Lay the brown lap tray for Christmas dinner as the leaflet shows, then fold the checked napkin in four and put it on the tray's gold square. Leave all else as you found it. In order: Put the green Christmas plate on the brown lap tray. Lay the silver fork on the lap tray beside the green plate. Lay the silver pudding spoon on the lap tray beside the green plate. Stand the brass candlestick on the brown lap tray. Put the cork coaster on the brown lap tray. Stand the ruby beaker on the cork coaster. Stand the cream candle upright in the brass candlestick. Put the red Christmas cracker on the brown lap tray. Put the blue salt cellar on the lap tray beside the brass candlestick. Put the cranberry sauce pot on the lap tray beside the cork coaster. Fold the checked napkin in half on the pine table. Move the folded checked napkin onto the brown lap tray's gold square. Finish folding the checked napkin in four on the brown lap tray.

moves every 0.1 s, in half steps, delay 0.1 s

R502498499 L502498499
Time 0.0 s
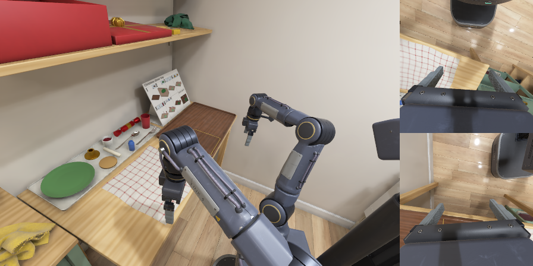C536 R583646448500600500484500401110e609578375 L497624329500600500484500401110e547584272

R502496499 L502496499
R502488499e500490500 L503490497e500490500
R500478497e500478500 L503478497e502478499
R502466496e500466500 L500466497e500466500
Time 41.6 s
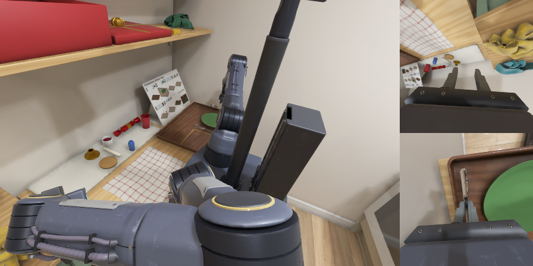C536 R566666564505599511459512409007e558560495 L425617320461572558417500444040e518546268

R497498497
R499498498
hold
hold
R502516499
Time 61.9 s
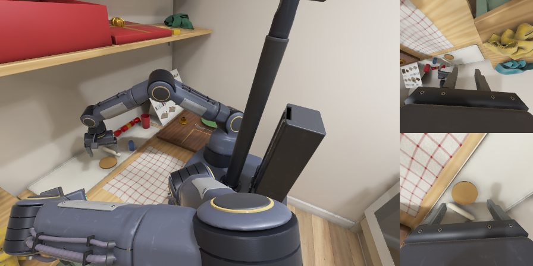C536 R404661412495599513407500464098e475564405 L425618320461572558417500444040e518546268

R503498503
R504498505
hold
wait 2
R501522502
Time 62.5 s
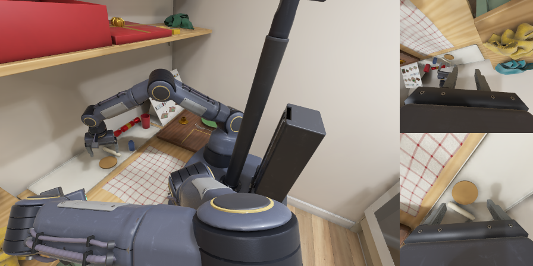C536 R404661412495599513407500464098e475563405 L425618320461572558417500444040e518546268

R498546501
R501556502
R501550502
R503544500
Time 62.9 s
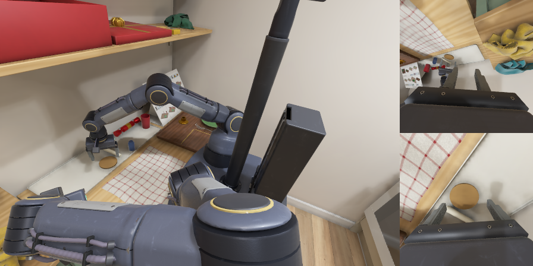C536 R403669413495599513407500464098e473568405 L425618320461572558417500444040e518546268

R501536502
R501520502
hold
hold
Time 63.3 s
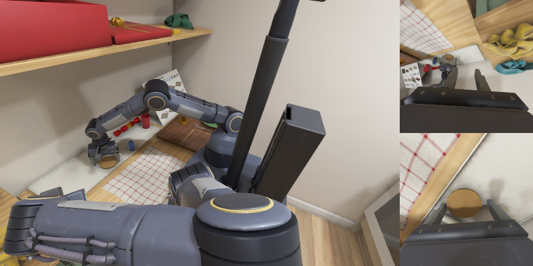C536 R403676413495599513407500464098e471573405 L425618320461572558417500444040e518546268

R503498500
hold
hold
R503498500500500500497
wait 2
R501498502500500500497
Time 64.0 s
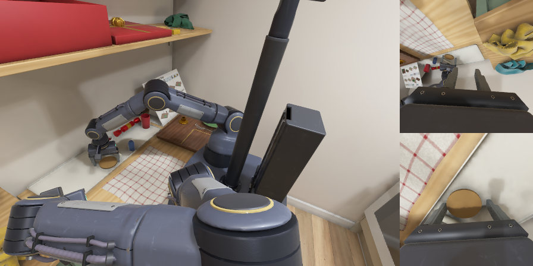C536 R404676412495599513407500464095e471573405 L425618320461572558417500444040e518546268

hold
R501498502501500502497
hold
R503498500500500500497
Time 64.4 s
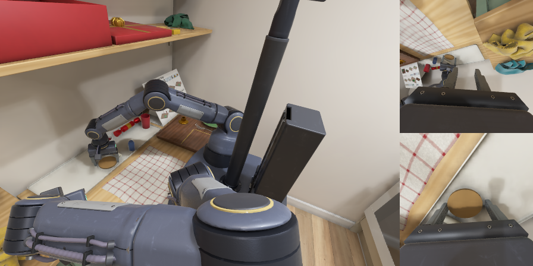C536 R403676412495599514407500464089e471573405 L425618320461572558417500444040e518546268

hold
R501500502498500501497
hold
R503498500500500500497
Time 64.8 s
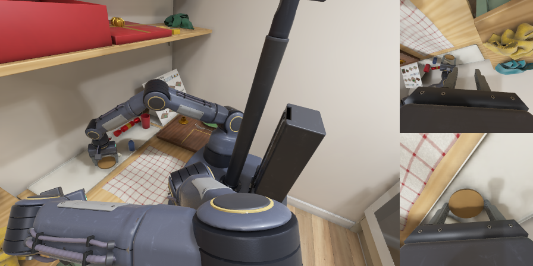C536 R403676412495599513407500464083e471573405 L425618320461572558417500444040e518546268

hold
R503498500500500500497
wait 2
R503464503
R507432508
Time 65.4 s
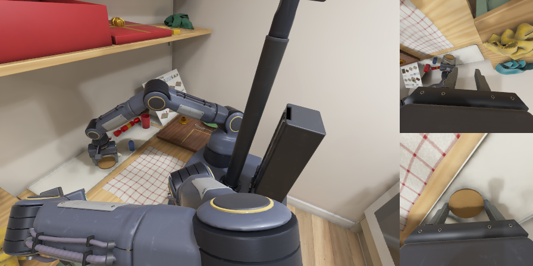C536 R403676412495599513407500464082e471573405 L425618320461572558417500444040e518546268

R522422531
R541432560
R551438577
R555448582
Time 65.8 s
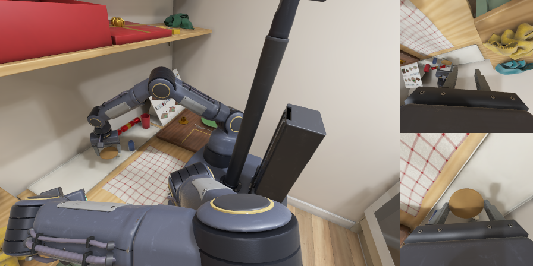C536 R408662419495599513407500464082e476560408 L425618320461572558417500444040e518546268

R559454583
R559458586
R562464589
R563472591
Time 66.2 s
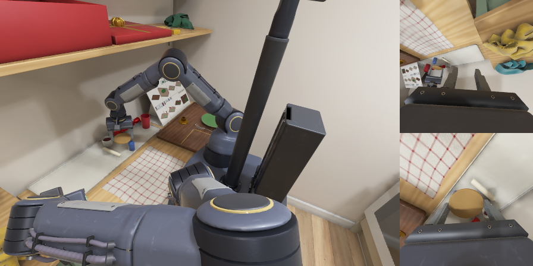C536 R420652437494599513407500464082e485546418 L425618320461572558417500444040e518546268

R563480594
R563488594
R562498592
R564504595
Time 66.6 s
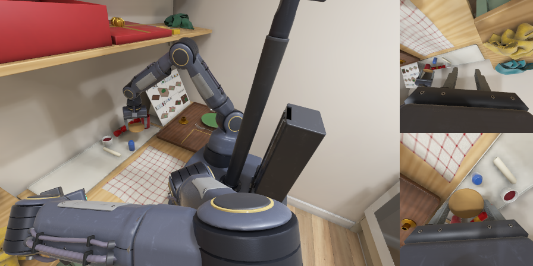C536 R433648456495599513407500464082e493539430 L425617320461572558417500444040e518546268

R563508594
R565510592
R563510591
R565510592
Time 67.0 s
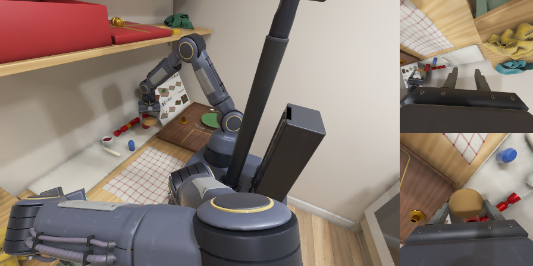C536 R446649476495599513407500464082e499537442 L425617320461572558417500444040e518546268

R563510594
R562510592
R563510591
R565508592
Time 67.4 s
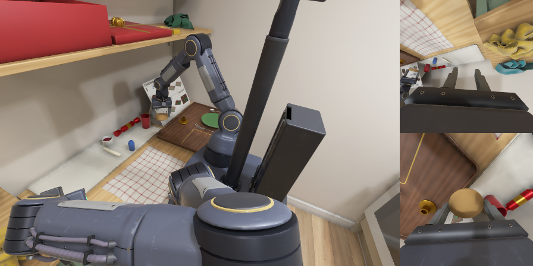C536 R460652496495599513407500464082e505537454 L425617320461572558417500444040e518546268

R560508591
R563510594
R563510591
R563510591
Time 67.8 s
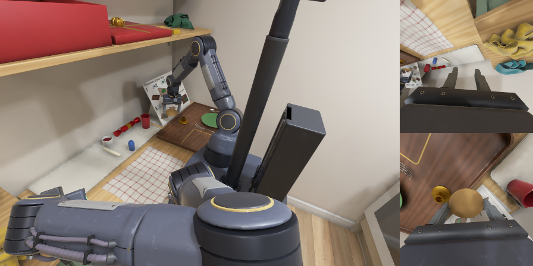C536 R473654516495599513407500464082e511540466 L425617320461572558417500444040e518546268

R562510589
R563510591
R563508591
R565508592
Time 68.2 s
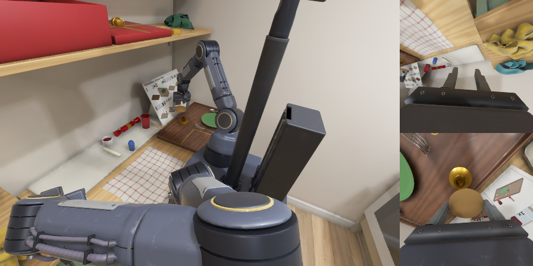C536 R486656535495599513407500464082e517546477 L425617320461572558417500444040e518546268

R562510589
R563510591
R560510591
R562508589
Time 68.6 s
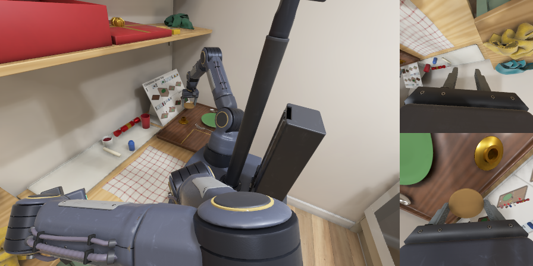C536 R500659556495599513407500464082e523555488 L425617320461572558417500444040e518546268

R562510589
R559512586
R545524564
R527532540
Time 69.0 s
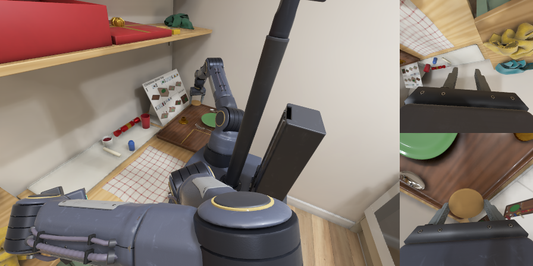C536 R513662575495599512407500464082e529570498 L425617320461572558417500444040e518546268

R513522518
R505506506
hold
hold
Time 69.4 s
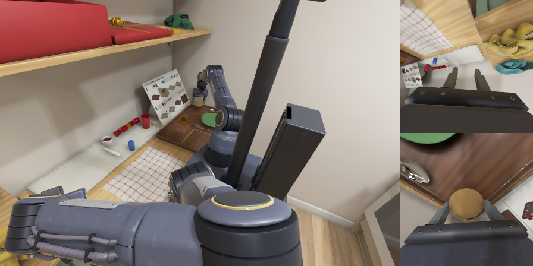C536 R517666581495599513407500464082e531578502 L425617320461572558417500444040e518546268

hold
hold
R500498497
R499498496
hold
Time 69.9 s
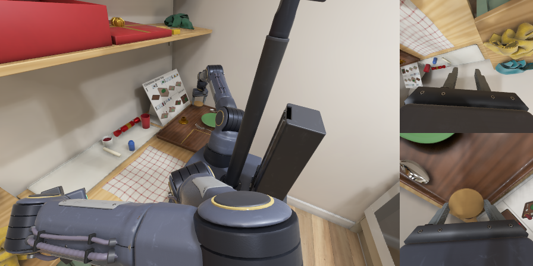C536 R517666580495599513407500464082e531578501 L425617320461572558417500444040e518546268

hold
hold
R503514497
R503532497
R503538497
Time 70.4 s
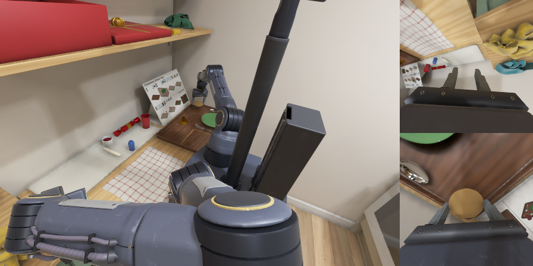C536 R517667580495599513407500464082e531578501 L425617320461572558417500444040e518546268

R502530499
R502522499
R502514499
R502506499
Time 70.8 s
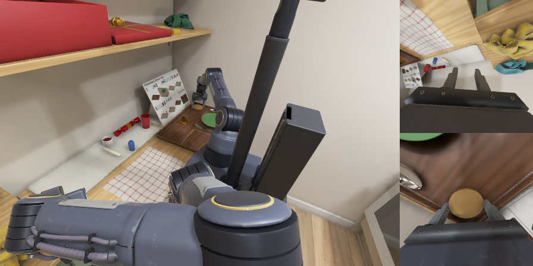C536 R517675580495599513407500464082e530583503 L425617320461572558417500444040e518546268

R502500499
hold
hold
R502498499500500500514
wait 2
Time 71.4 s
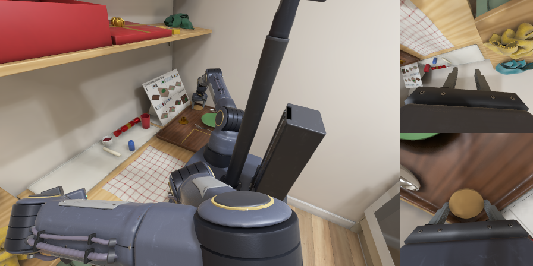C536 R517676580495599513407500464082e530583503 L425617320461572558417500444040e518546268

hold
hold
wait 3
R499464496
R491434487
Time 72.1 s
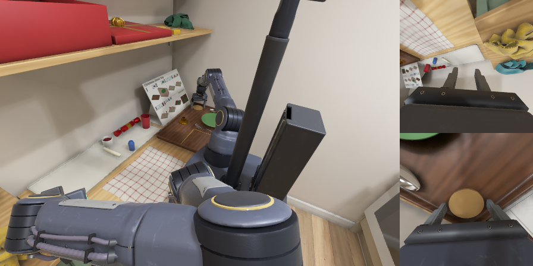C536 R517676580495599513407500464096e530583503 L425617320461572558417500444040e518546268

R470430460502502499500
R449450433500504500500
R439456423500504500500
R438458419500504500500
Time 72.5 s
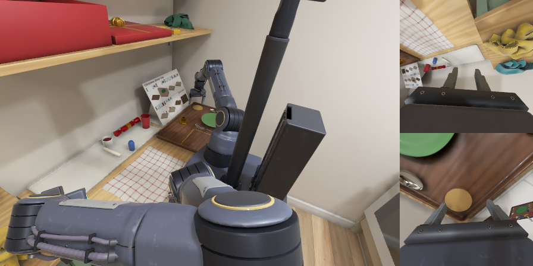C536 R510664572495599514406500466096e527568497 L425617320461572558417500444040e518546268

R436462418500504500500
R438460416500504500500
R438462419500504500500
R436460418500504500500
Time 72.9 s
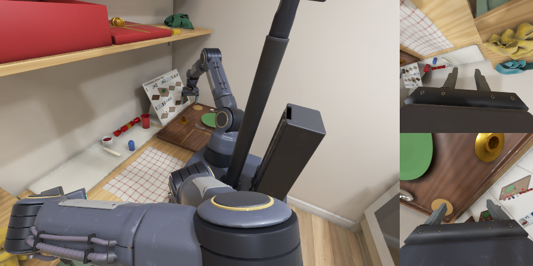C536 R497655555496599514405500469096e521553486 L425617320461572558417500444040e518546268

R438462419500504500500
R439460421501504502500
R438460419500504500500
R438462419500506500500
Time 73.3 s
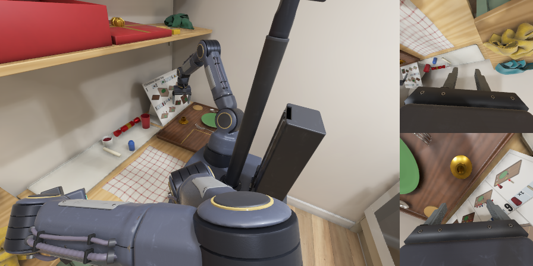C536 R483647538496599516404500472096e517543474 L425617320461572558417500444040e518546268

R435464419
R432470422500504500500
R428478427500504500500
R421488431500504500500
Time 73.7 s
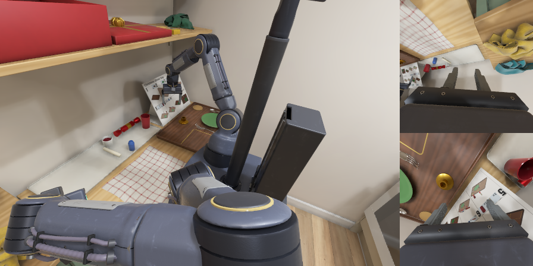C536 R468639521496599516403500475096e513537463 L425617320461572558417500444040e518546268

R412498436500504500500
R412510444501504502500
R408522453501504502500
R409530460500504500500
